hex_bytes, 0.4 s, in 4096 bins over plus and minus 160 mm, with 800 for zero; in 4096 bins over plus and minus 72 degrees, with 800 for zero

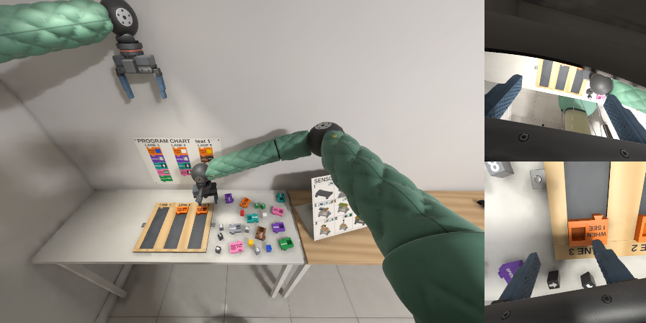R -174 694 513, 1 100 0, -99 1 -16, 70. L -343 185 605, 0 100 0, 100 0 0, 110. Camera 760, 0 63 77, 100 0 0

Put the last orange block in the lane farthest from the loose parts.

7CF3287F48007F555A5C98008077FE800800800000
